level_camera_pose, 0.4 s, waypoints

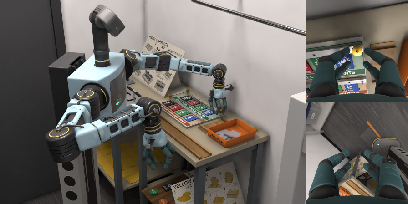R 13 826 1190, 17 98 -4, -96 18 23, 30, tips 19 -23 131, 19 23 131, -19 23 131, -19 -23 131. L 328 988 1912, 1 100 0, 38 0 -93, 31, tips 19 24 131, 19 -23 132, -19 -23 131, -19 23 131. Base. Camera 1018, -1 44 90, 100 2 0
R503707548517598496404518523030t500500500i500500500m500500500r500500500 L582747728501600500538500407031t500500500i500500500m500500500r500500500 B500500500

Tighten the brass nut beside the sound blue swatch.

R504707547517598496404517523030i500501501r500499499 L583747727501600500556500417027t500498500i500502499m500501500r500498500
